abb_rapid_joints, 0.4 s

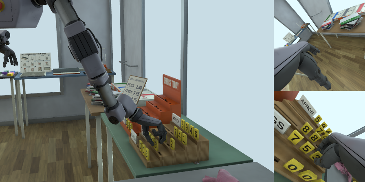R joints -45 35 68 -48 -34 125, 75 -642 77, -9 -26 -96, 50 -85 19, 21, tips 15 29 124, 22 65 125, 5 65 125, -11 40 66, -27 38 60. L joints 24 24 90 24 -77 0, 593 425 346, 0 0 -100, -100 0 0, 96, tips 15 12 123, 26 -105 124, 5 -106 125, -16 -106 122, -40 -102 103. Torso joints 715. Base. Camera -1168 -868 547, 95 24 -19, 24 -97 -2
T_ROB_R: MoveAbsJ [-45.1,34.7,68.4,-48.0,-34.5,125.2], vmax, fine, tool0;
T_ROB_R: g_MoveTo 20.8;
T_ROB_R: Set_thumb [14.6,28.9,124.0];
T_ROB_R: Set_index [22.0,64.7,125.4];
T_ROB_R: Set_middle [5.0,64.6,125.1];
T_ROB_R: Set_ring [-11.3,39.9,66.0];
T_ROB_R: Set_little [-27.1,37.7,59.7];
T_ROB_L: MoveAbsJ [23.7,24.2,89.8,24.2,-76.6,-0.1], vmax, fine, tool0;
T_ROB_L: g_MoveTo 96.0;
T_ROB_L: Set_thumb [15.0,12.0,123.1];
T_ROB_L: Set_index [25.9,-105.4,124.4];
T_ROB_L: Set_middle [5.0,-106.2,125.3];
T_ROB_L: Set_ring [-16.1,-106.3,121.7];
T_ROB_L: Set_little [-39.7,-102.0,103.2];
Set_torso [715.3];
Set_base [0.0,0.0,0.0];

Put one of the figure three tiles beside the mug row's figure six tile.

T_ROB_R: MoveAbsJ [-45.1,34.5,68.3,-48.4,-34.4,125.4], vmax, fine, tool0;
T_ROB_R: g_MoveTo 12.0;
T_ROB_R: Set_thumb [14.6,32.9,124.0];
T_ROB_R: Set_index [22.0,59.7,125.4];
T_ROB_R: Set_middle [5.0,59.6,125.1];
T_ROB_R: Set_ring [-11.5,39.7,65.9];
Set_base [0.2,0.1,0.0];
